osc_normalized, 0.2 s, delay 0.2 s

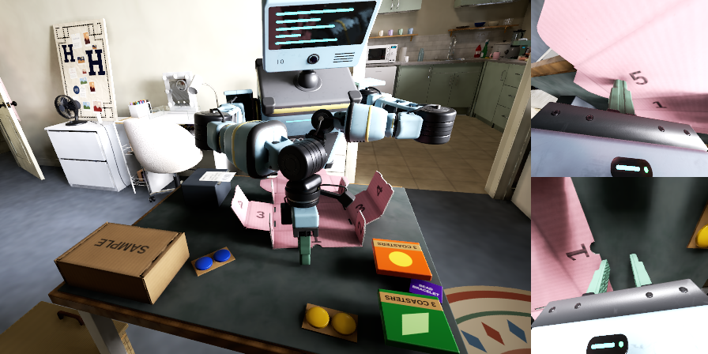R 678 -137 23, 9 0 -100, 99 -14 9, 37. L 331 -86 26, 18 -50 -85, 83 54 -14, 0. Base. Camera 1116 -242 419, -90 7 -43, 10 99 -6

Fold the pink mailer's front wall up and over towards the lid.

[-0.036, 0.006, 0.076, 0.000, 0.000, 0.000, 0.28, 0.000, 0.000, 0.000, 0.000, 0.000, 0.000, 1.00, 0.000, 0.000, 0.000]
